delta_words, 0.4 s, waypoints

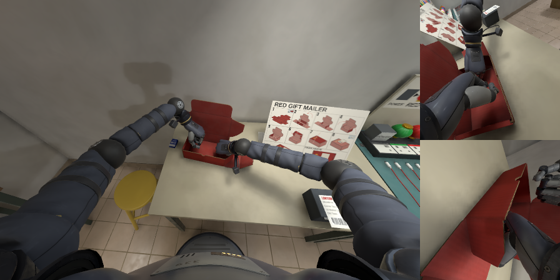R 85 657 457, 25 85 45, -95 14 27, 0, tips 17 34 108, 20 48 105, 7 45 63, -10 44 57, -22 42 50. L -76 569 435, -16 97 -19, -98 -14 12, 0, tips 36 -67 102, 21 -42 65, 5 -39 69, -10 -38 61, -22 -37 58. Base. Head 0 50. Camera 1442, 0 77 64, 100 0 0

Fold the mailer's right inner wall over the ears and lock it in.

R right 0 tipaway 0t502518490i503489491m500499500r500499499l500500500 L right 5 down 39 away 6t499502499i500500499m500499496r500500498l501499497 B500500500 E500500
